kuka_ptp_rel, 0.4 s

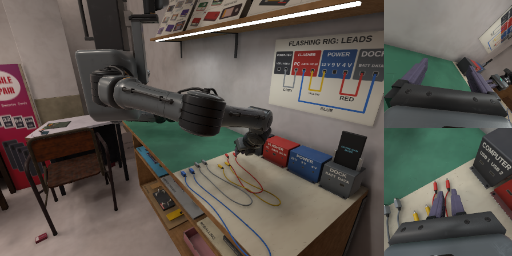R joints 84 42 -102 87 -44 30 -135, 525 -103 53, -8 70 -71, 99 12 0, 19. L joints -42 18 5 136 -4 -7 -135, 411 258 104, 98 -19 -7, -13 -87 47, 94. Torso joints 404. Base. Camera 256 -880 478, 6 93 -36, 100 -8 -3

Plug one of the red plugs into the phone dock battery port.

R: PTP_REL {A1 -1.37, A2 -2.13, A3 0.44, A4 -0.21, A5 1.07, A6 -1.89, A7 1.17}
L: PTP_REL {A1 -0.01, A2 0.03, A3 0.05, A4 0.01, A5 -0.02, A6 0.00, A7 0.04}
